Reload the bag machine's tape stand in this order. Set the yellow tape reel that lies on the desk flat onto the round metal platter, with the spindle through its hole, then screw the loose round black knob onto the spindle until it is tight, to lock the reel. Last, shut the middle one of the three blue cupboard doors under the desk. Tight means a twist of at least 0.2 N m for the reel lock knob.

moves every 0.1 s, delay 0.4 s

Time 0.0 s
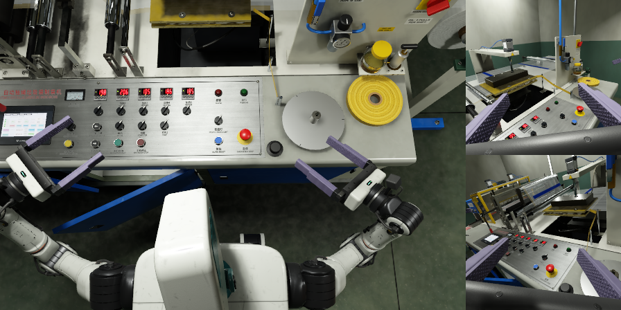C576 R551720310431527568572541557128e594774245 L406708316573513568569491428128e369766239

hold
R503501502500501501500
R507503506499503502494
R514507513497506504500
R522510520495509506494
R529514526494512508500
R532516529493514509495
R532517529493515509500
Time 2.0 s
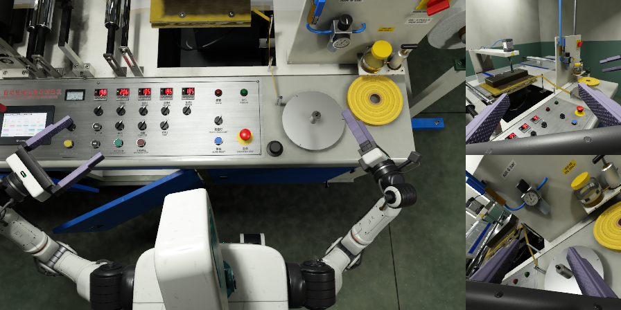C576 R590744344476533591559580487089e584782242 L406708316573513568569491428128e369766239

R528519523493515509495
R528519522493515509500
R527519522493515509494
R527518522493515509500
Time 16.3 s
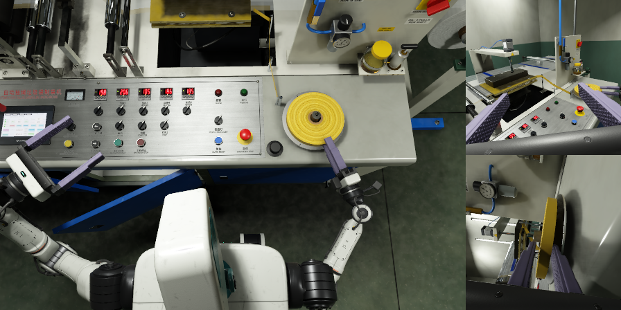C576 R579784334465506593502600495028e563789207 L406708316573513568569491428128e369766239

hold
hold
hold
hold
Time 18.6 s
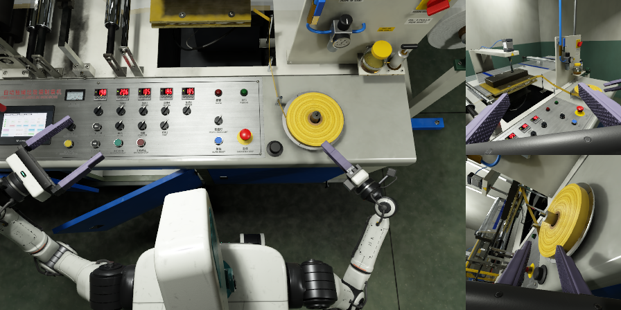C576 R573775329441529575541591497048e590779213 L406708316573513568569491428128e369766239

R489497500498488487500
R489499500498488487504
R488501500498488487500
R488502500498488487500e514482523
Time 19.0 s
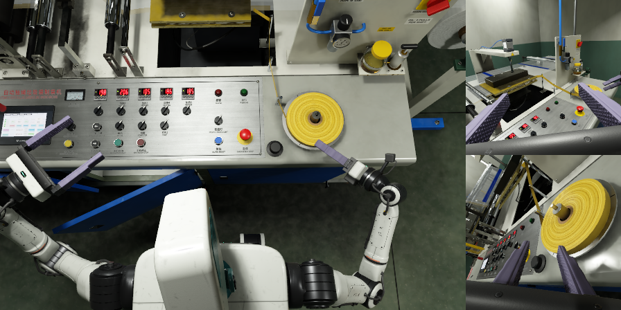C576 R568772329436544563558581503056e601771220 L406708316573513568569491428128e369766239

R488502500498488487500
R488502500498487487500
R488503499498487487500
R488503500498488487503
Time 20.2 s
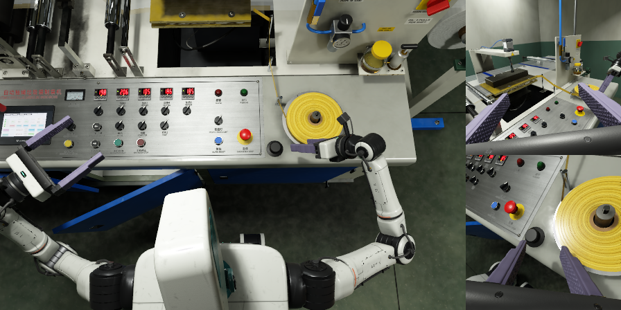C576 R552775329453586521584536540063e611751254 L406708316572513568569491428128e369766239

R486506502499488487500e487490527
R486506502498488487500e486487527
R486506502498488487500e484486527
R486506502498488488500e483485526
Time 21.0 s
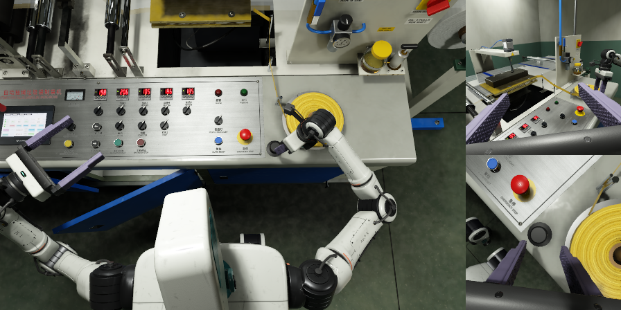C576 R540781331486599503572508569063e598743279 L406708316572513568569491428128e369766239

R497501500500497498500e497495504
hold
hold
hold
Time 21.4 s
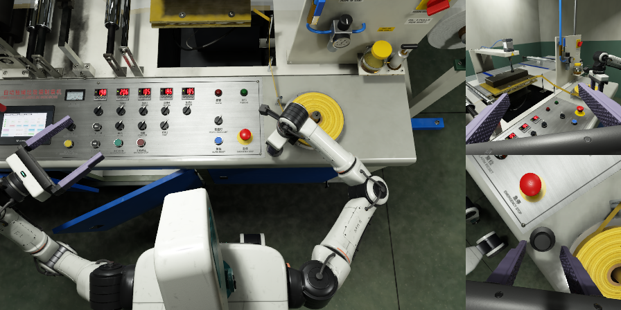C576 R536782332500600500564500577063e591738286 L406708316572513568569491428128e369766239

R500507500e502498499
R499514500500500500494e504495499
R500519500e505495498
R499521500500500500491e504497498
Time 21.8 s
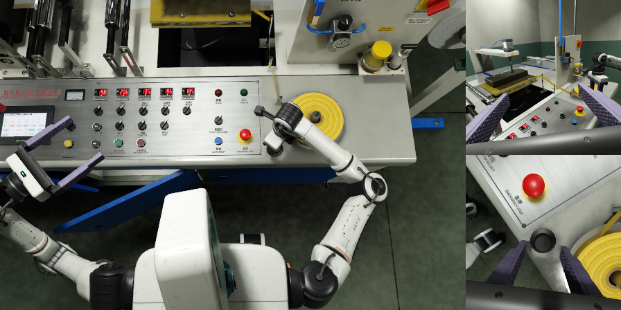C576 R535783332500600500563500577063e591737287 L406708316573513568569491428128e369766239

R500518500e503500498
R500513500
R500506500
R500502500
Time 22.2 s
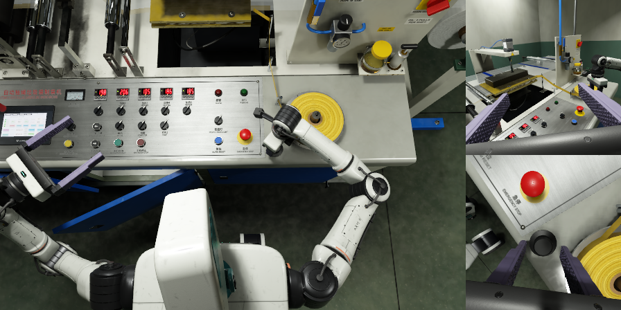C576 R535789332500600500563500577055e593736286 L406708316573513568569491428128e369766239

hold
R500500500500500500460
R500500500500500500460
R500500500500500500460
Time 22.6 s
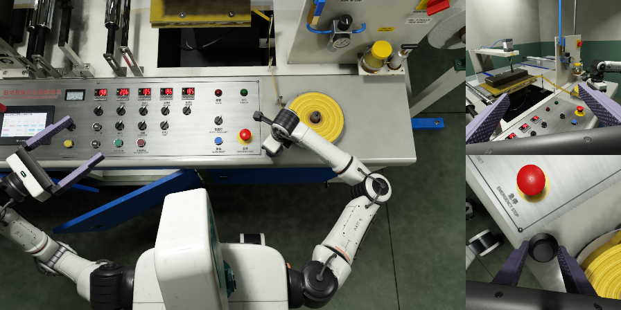C576 R535794332500600500563500577054e593737285 L406708316573513568569491428128e369766239

hold
R500500500500500500490
R500500500500500500490
R500500500500500500490
hold
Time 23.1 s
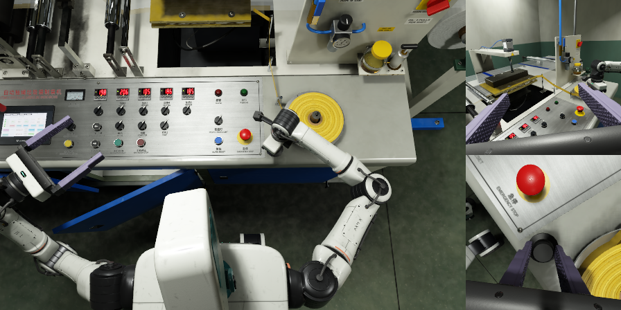C576 R535794332500600500563500577039e593737285 L406708316573513568569491428128e369766239

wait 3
R500493500500498500500
R500484500500494500500
R502473502500489500500
R506466505500485500500e503477504
R516467512500483500500e506472502
R526472518499482500500
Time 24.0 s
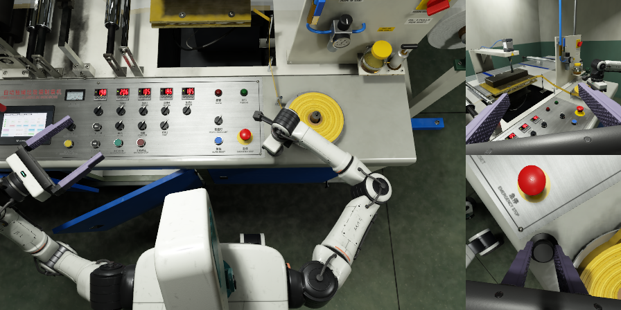C576 R535790332500600500560500580039e593735286 L406708316573513568569491428128e369766239

R532478523499481500500
R535481526500481500500
R537484528501481500500
R538487528501481500500
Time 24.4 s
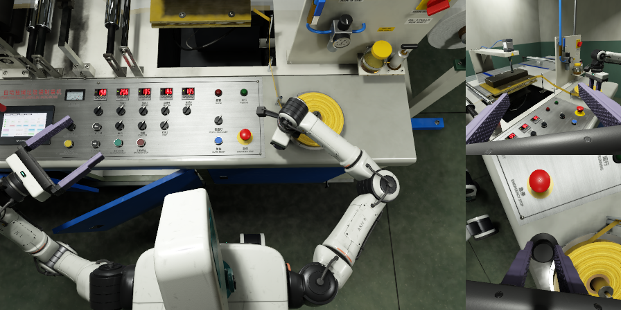C576 R542777337500600500539500592039e595726287 L406708316573513568569491428128e369766239

R537493527501482499500
R534498525501483499500
R526501520501487499500
R517501513500491499500
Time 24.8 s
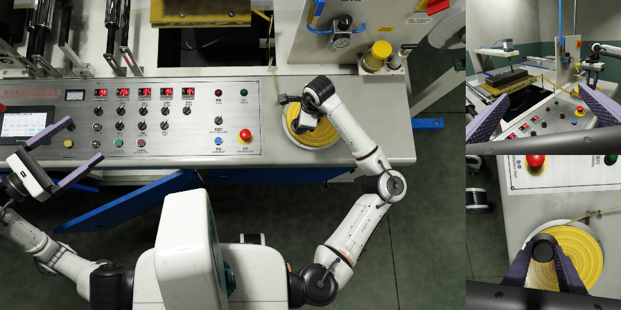C576 R558770348499600499511501599039e596721286 L406708316573513568569491428128e369766239

R508501506
hold
R500500500501500500500
R500500500
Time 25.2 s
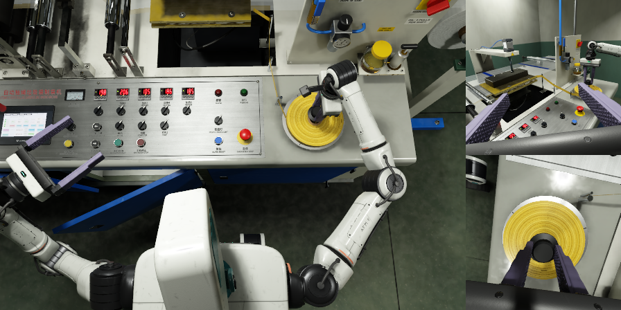C576 R570770357500600499491501600039e595719288 L406708316573513568569491428128e369766239

hold
hold
R500502500
R499504500
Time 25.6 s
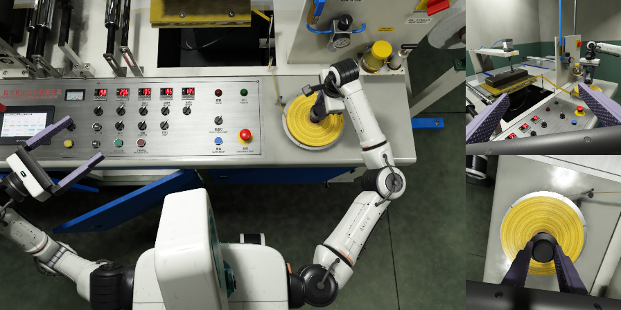C576 R570770357500600500490500600039e595719288 L406708316573513568569491428128e369766239

R499506500
R500508500
R500508500
R500508500
R500506500
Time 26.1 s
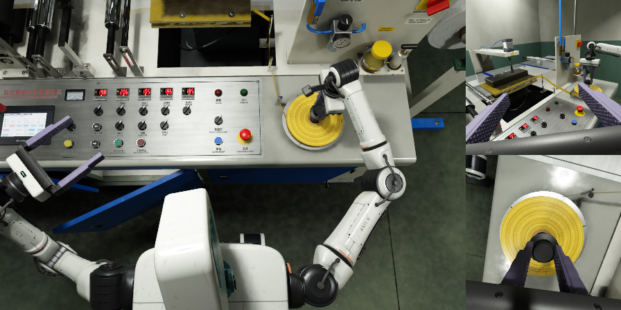C576 R570771357500600500490500600039e595719288 L406708316573513568569491428128e369766239

R500504500
R501502500
hold
hold
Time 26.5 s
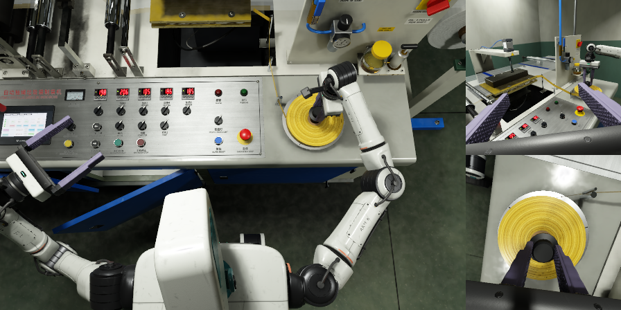C576 R570774357500600500490500600039e595721288 L406708316573513568569491428128e369766239

R501502500500523500500
R501502501500546500500
R501502501500555500500
R501502500500556500500
R501502500500556500500
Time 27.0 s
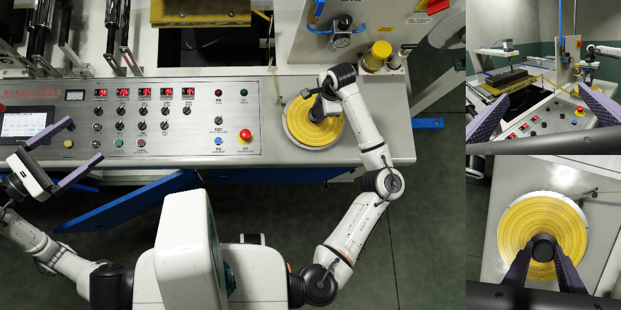C576 R570775357500600500494500600039e595721288 L406708316573513568569491428128e369766239

R501502500500556500500
R501502500500556500500
R501502500500556500500
R501502500500556500500
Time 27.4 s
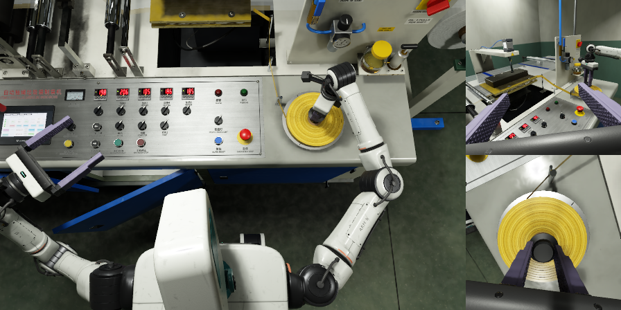C576 R570775357500600500568500573039e595722288 L406708316573513568569491428128e369766239

R500502500500555500500
R500502500500555500500
R500502500500556500500
R500502500500556500500
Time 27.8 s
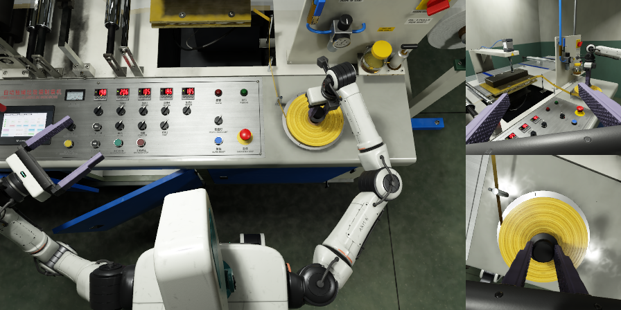C576 R570775357500600500600500500039e594723288 L406708316573513568569491428128e369766239

R500502500500556500500
R500502500500556500500
R500502500500556500500
R500502500500556500500
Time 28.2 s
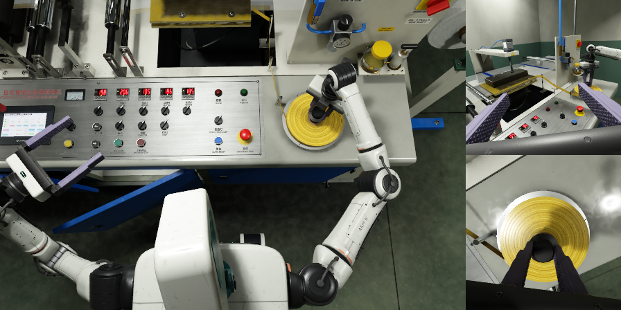C576 R570775357500600500568500426039e594724288 L406708316573513568569491428128e369766239

R500502500500556500500
R500502500500555500500
R500502501500552500500
R500502501500533500500
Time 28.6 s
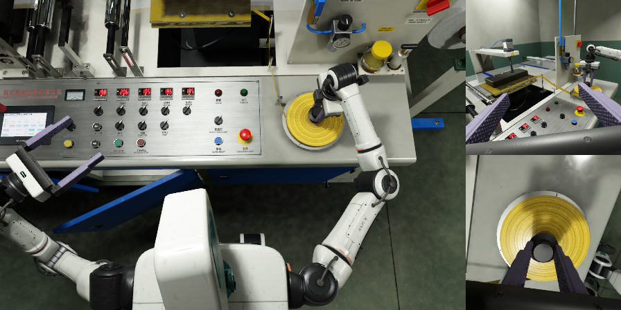C576 R570775357500600500491500400039e594726288 L406708316573513568569491428128e369766239

R500502501500512500500
hold
R500502501500501500500
hold
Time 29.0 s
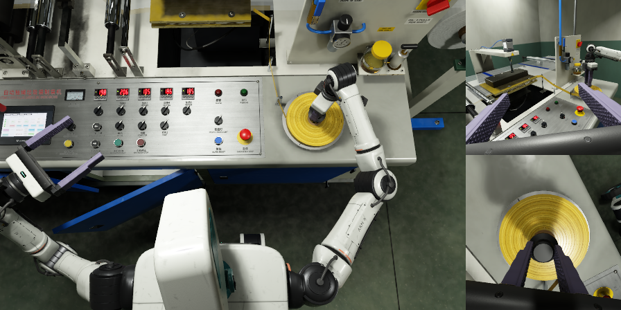C576 R570775357500600500425500434039e593727288 L406708316573513568569491428128e369766239

hold
R500501501500500500511
R500500501500497500500
R500500501500478500500
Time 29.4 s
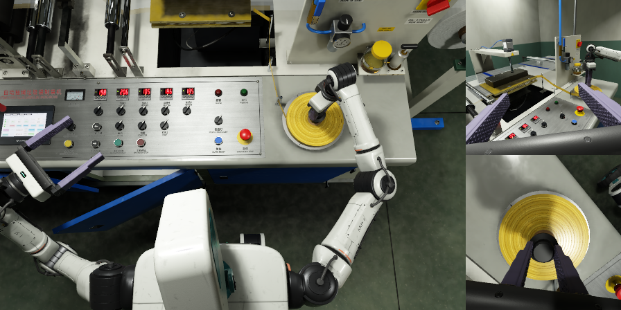C576 R570775357500600500422500437039e593727288 L406708316573513568569491428128e369766239

R500500501500458500500
R500500500500449500500
R500500499500448500500
R500500500500447500500
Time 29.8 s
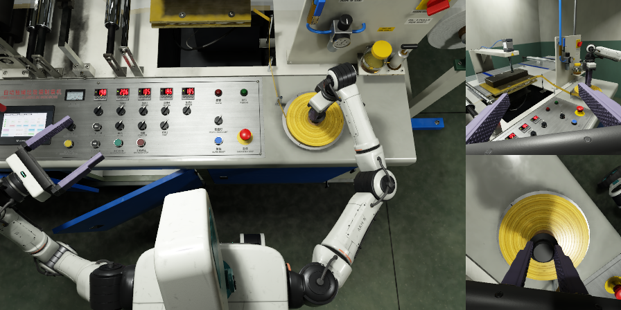C576 R570775357500600500431500427039e593727288 L406708316573513568569491428128e369766239

R500500500500447500500
R499500500500447500500
R500500500500447500500
R500500500500448500500
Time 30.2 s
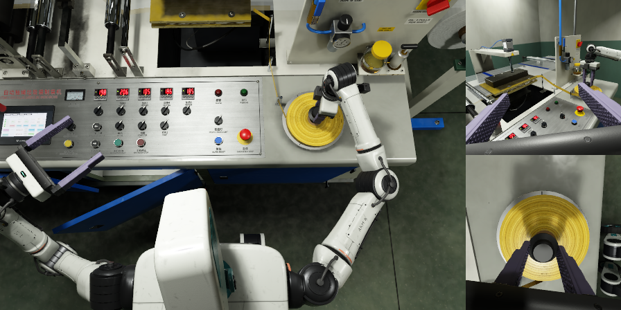C576 R570775357500600500502500400050e594725288 L406708316573513568569491428128e369766239

R500500500500448500500
R500500500500447500500
R500500500500447500500
R500500500500448500500
